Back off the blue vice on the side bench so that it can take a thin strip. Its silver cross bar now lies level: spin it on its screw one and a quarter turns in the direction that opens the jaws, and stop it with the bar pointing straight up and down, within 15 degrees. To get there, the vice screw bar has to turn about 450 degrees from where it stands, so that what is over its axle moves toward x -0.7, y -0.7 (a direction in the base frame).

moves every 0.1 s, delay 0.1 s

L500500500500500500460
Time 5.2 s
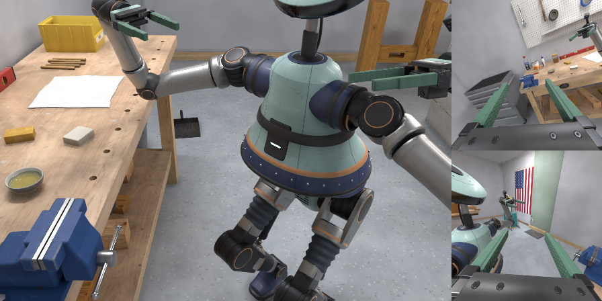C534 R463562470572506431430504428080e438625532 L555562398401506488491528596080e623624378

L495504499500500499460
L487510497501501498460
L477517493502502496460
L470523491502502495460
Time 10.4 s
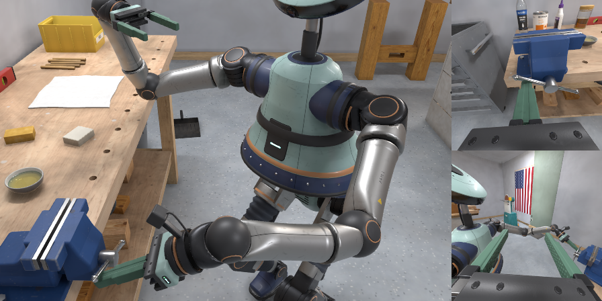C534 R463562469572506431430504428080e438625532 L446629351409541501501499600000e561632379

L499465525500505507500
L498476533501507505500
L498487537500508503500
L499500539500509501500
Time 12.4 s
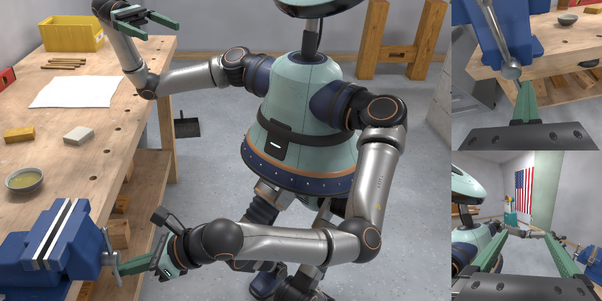C534 R463562470572506431430504428080e439625532 L447647368414550512514500599000e563638381

L508498501e506505500
L516497502
L525495501499500497500
L532492499499500492540
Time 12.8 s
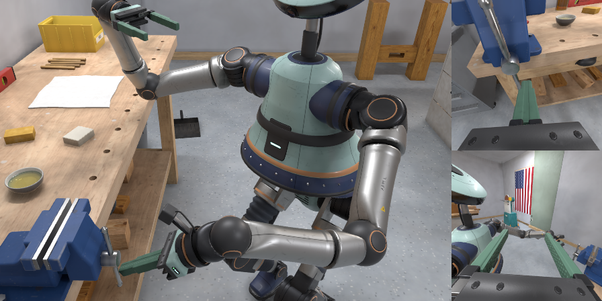C534 R463562470572506431430504428080e438625532 L451646369414550512514500599000e566640380

L537489497499500488540
L538486496498500485540
L533485496498500485540
L527485497498500485540
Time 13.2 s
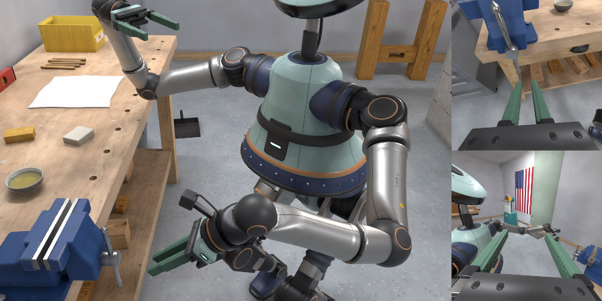C534 R463562470572506431430504428080e438625532 L467640368425565510514500599023e574634375

L519488498498501488540
L512491498499501492540
L506496499500500496534
L502499500
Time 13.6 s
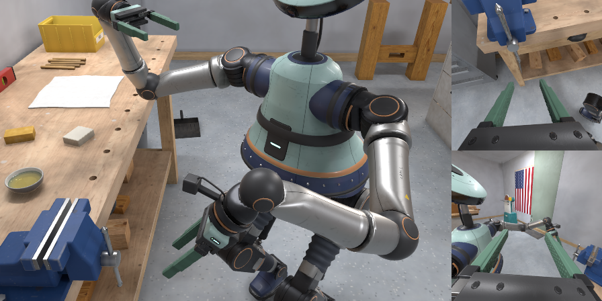C534 R463562470572506431430504428080e438625532 L474636367436576509514500599059e574626372

hold
hold
hold
hold
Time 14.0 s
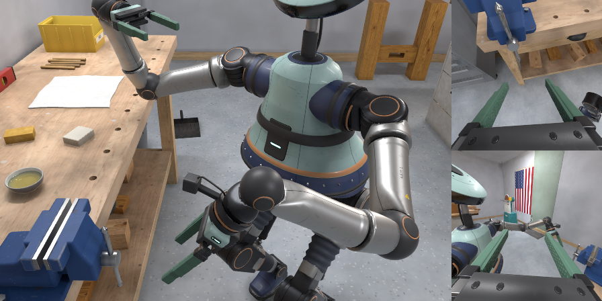C534 R463562470572506431430504428080e438625532 L475636367436576509514500599080e574626372

hold
hold
hold
hold
